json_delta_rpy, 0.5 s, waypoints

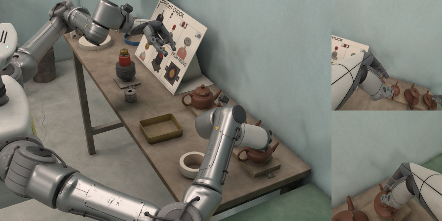R 764 -256 951, 52 45 -73, 67 -74 3, 3, tips 16 36 134, 18 62 136, 7 48 67, -11 46 61. L 613 80 1150, 35 -65 -67, -88 -47 0, 15, tips 15 -28 134, 16 -73 135, 7 -47 80, -11 -43 71. Base. Camera 81 -1075 1766, 34 76 -56, 91 -42 -3

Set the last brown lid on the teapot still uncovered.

{"right": {"position": {"x": -0.5, "y": -1.3, "z": 5.5}, "grip": 0.05, "thumb": {"thumb_x": 0.0, "thumb_y": -1.0, "thumb_z": 0.0}, "index": {"index_x": 0.0, "index_y": 2.0, "index_z": 0.3}, "ring": {"ring_x": 0.0, "ring_y": -0.5, "ring_z": 0.0}}, "left": {"position": {"x": -0.3, "y": -0.4, "z": 0.2}, "thumb": {"thumb_x": 0.0, "thumb_y": 0.4, "thumb_z": -0.7}, "index": {"index_x": -0.4, "index_y": -0.1, "index_z": -0.2}, "middle": {"middle_x": -0.1, "middle_y": -0.1, "middle_z": -0.1}, "ring": {"ring_x": 0.0, "ring_y": 0.1, "ring_z": -0.2}}}
